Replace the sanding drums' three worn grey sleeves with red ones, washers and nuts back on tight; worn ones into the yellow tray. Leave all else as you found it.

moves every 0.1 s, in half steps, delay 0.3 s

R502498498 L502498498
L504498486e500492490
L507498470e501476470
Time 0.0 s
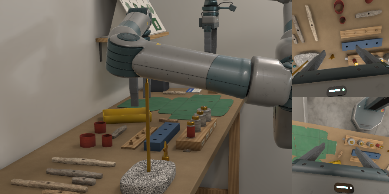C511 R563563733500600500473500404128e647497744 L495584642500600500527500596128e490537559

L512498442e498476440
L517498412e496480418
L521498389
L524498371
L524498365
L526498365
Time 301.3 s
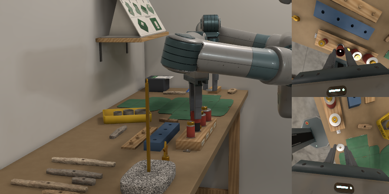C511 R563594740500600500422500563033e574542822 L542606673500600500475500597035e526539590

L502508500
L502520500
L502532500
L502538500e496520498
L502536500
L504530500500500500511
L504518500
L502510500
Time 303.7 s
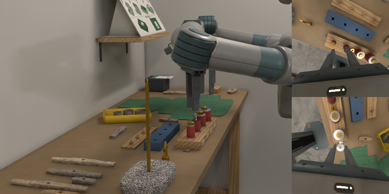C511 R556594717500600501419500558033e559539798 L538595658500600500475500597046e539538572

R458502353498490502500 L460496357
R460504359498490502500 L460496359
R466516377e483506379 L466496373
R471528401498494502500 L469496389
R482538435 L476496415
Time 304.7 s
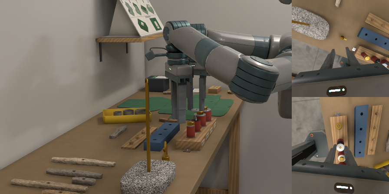C511 R542601673500600500413500550033e549543757 L524594612500600501475500597046e569552545

R502498500500500500500
hold
hold
hold
L502496502
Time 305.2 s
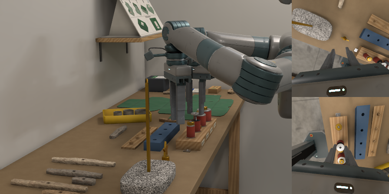C511 R542603673500600500413500549033e549543757 L523594610500600500475500597046e570552544

L502496504
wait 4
R504504502
R504508502
R504512502
R502512502
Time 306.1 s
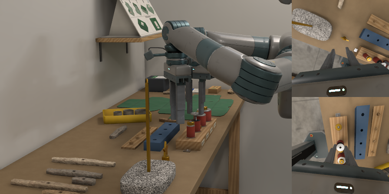C511 R542603673500600500413500549033e549543757 L523594611500600500475500597046e569552545

hold
R502504502
hold
hold
hold
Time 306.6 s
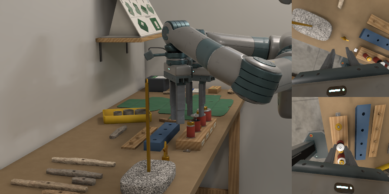C511 R542605673500600500413500549033e548545757 L523594611500600500475500597046e569552545

R502506502
R502512502
R502516502
R504516500500500500510
R502512500
hold
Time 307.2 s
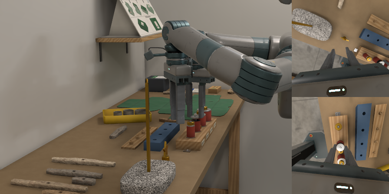C511 R542606673500600500413500549033e548545757 L523594611500600500475500597046e569552545

hold
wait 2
R504484502
R504470502
R506462510
R507462520500500500496
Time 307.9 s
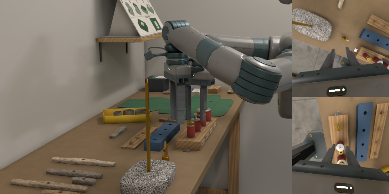C511 R542608673500600500413500549043e548547757 L523594611500600500475500597046e569552545

R513474536
R515486548500500500496
R515496548
R515500540
R511500526e503496526
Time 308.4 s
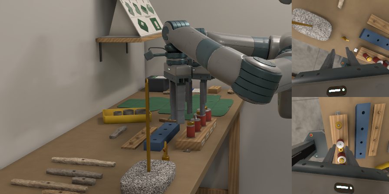C511 R543603675500600500413500549039e549544759 L523594611500600500475500597046e569552545

R508500514e502496512
hold
hold
hold
R502498502
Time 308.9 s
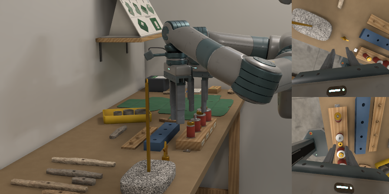C511 R545603682500600500413500549037e549543766 L523594611500600500475500597046e569552545

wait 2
R504518502
R504538502
R504564502
R504576502
R504572502
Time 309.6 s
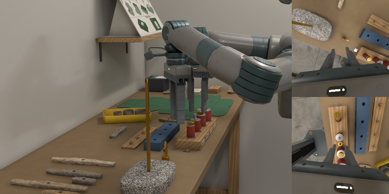C511 R545605682500600500413500549037e549545767 L523594611500600500475500597046e569552545

R504558502
R502536502
hold
hold
R502502500500500500463
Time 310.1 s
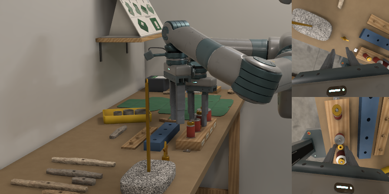C511 R545617682500600500413500549037e548553767 L523594611500600500475500597046e569552545

hold
hold
hold
hold
hold
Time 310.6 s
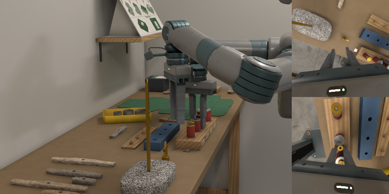C511 R545618682500600500413500549025e548553767 L523594611500600500475500597046e569552545

R502480502
R502458502
R502428502
R502408500
R500406492
R497418480e505444476
R491446460
R486472446
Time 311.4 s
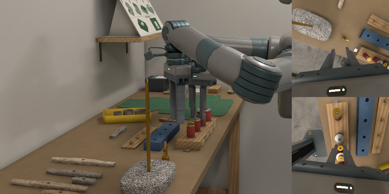C511 R545606682500600500413500549025e549546767 L523594611500600500475500597046e569552545

R487498450
R491514464
R497516482
R500512492498500502500
hold
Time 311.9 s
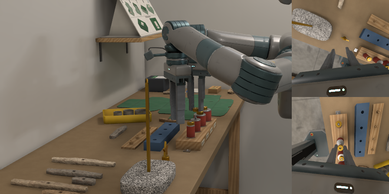C511 R543601675501600501413500549025e549542759 L523594611500600500475500597046e569552545

hold
R502498500
hold
R502498502
R502502502
R502506502
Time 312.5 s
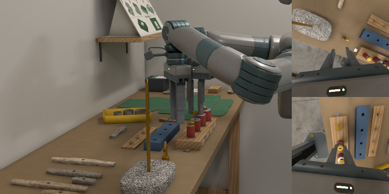C511 R542603673500600500413500549025e549543757 L523594611500600500475500597046e569552545

R502512502
R502514502
R502514502
R502512502
R502508502
hold
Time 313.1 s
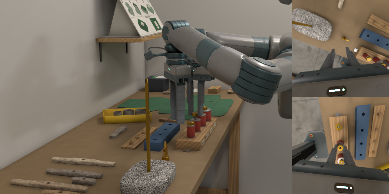C511 R542604673500600500413500549025e549544757 L523594611500600500475500597046e569552545

R502502502
hold
hold
R502502502500546500500
R502502502500592500500
R502502502500632500500e502482498
